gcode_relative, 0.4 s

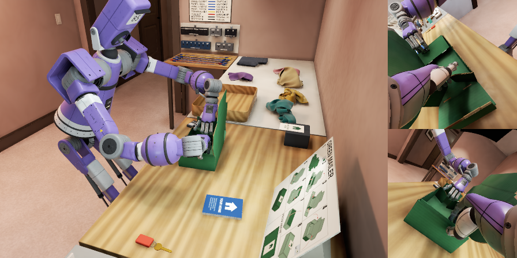R 550 -103 76, 4 39 -92, -11 92 39, 15, tips 15 33 124, 21 62 125, 4 64 125, -12 59 122. L 502 145 58, 0 23 -97, -8 97 23, 0, tips 64 -96 80, 23 -80 105, 5 -84 111, -13 -78 106. Base. Camera 843 -1032 701, -29 84 -46, 94 33 -1

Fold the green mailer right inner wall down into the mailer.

T1 G91 G1 X-0.6 Y1.1 Z-10.1 A-6.5 B-0.8 C-0.5 S0.4
T1 M100 (ring) 0.0 -1.4 -0.1
T2 M100 (index) 0.4 -1.1 0.6
T2 M100 (ring) -0.5 0.3 0.9
